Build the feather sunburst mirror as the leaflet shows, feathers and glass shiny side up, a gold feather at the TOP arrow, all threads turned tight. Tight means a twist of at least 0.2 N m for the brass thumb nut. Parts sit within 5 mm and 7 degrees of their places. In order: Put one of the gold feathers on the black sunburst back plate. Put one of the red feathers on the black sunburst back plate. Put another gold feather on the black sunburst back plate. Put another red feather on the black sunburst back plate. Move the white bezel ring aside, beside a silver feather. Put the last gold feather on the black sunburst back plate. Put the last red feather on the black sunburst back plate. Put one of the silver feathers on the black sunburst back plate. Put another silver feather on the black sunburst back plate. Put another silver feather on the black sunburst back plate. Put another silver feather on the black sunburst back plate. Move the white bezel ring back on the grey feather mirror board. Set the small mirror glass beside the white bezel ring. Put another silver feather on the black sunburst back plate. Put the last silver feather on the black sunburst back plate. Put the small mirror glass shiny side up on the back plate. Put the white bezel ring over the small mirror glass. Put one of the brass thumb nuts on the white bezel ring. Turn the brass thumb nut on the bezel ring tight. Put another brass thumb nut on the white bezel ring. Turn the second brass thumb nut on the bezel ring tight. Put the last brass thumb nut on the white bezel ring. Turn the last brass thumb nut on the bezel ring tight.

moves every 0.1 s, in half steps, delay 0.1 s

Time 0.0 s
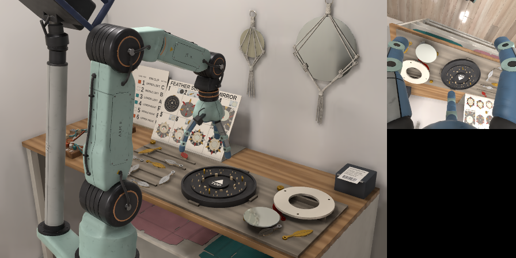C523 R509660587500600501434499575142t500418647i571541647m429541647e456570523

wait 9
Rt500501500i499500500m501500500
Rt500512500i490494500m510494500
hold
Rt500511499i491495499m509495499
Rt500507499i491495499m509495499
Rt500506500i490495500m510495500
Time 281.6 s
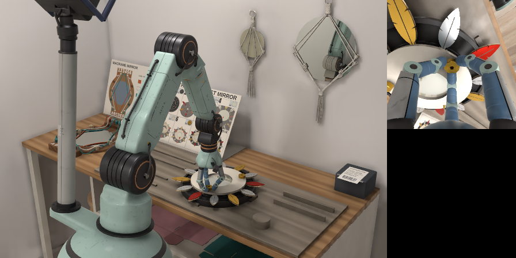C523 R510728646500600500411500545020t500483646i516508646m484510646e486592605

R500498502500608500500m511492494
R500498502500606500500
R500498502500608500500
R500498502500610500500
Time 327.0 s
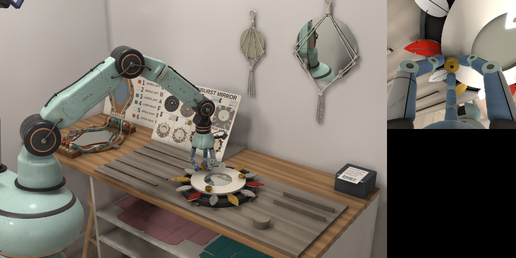C523 R505727686500600501504501400030t500477647i519512647m479511647e441613657

R500500500498390500500i501500499
R500500500500392500500
R500500500500390502500
R500500500500390502500i501500500
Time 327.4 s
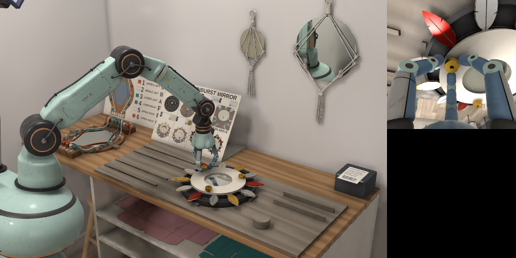C523 R505727686500600500577500437030t500477647i520512646m480511647e441613657

R502500500500390500500
R500500500500390500500
R500500500500390500500
R500500500500392500500
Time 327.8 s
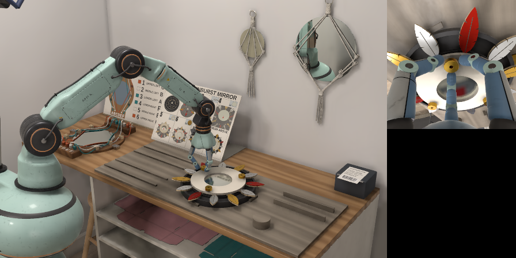C523 R505727686500600501599500514030t500477647i520512646m480511647e441613657

R500500500498390500500
R500500500498390500500
R500500500500390500500
R500500500500390500500
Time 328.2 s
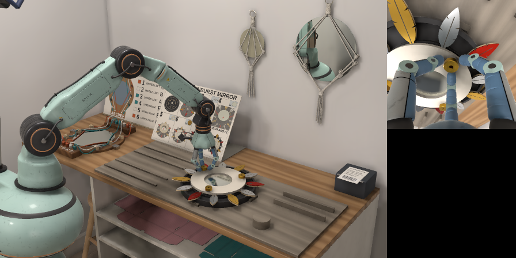C523 R505727686501600501555499583030t500477647i520512646m480511647e441613657

R500500500498390500500
R500500500498390500500
R500500500500390502500
R500500500500390502500
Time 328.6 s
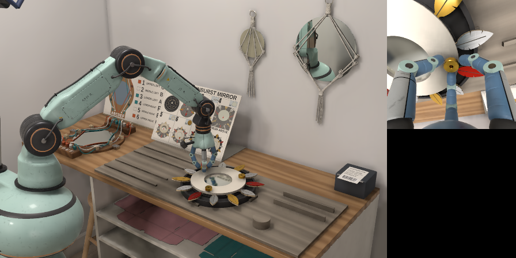C523 R505727686500600500474500597030t500477647i520512646m480511647e441613657

R500500500500392500500
R500500500500392500500
R500500500498390500500
R500500500498390500500
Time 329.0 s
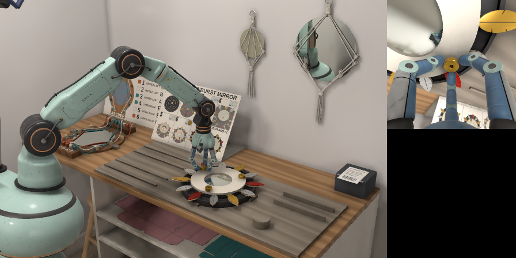C523 R505727686500600500411500547030t500477647i520512646m480511647e441614657

R500500500500390500500
R500500500500398500500
R500500500500438500500
R500500500500478500500
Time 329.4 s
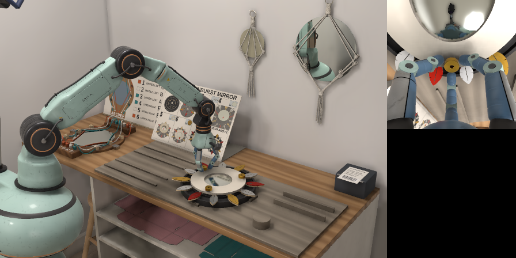C523 R505727686500600500402500480030t500477647i520512646m480511647e441614657

hold
hold
R500500500500504500500t500505500i496498500m504497500
R500500500500508500500
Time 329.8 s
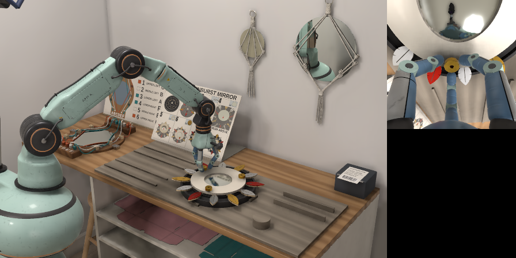C523 R505727686500600500402500479029t500477647i520511647m481511647e441614657

R500500500500518500500t500505500i496498500m505497500
R500500500500532500500t500506500i496497500m501500500
R500500500500564500500t500503499i497498499m504498499
R500500500500592500500t500506497i492496496m508495496
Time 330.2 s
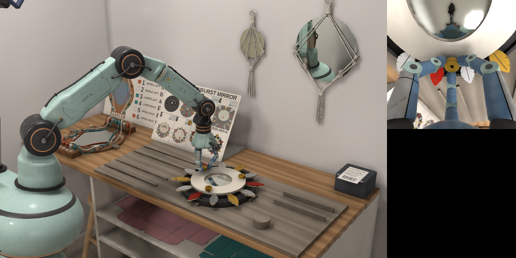C523 R505727686500600500400500507023t500482648i518509647m483510647e441614657

R498500500500606500500t500509495i488494493m512492493
R498500500500608498500t500510495i487494493m512492493
R500500500500608498500
R500498500502608500500m512494494
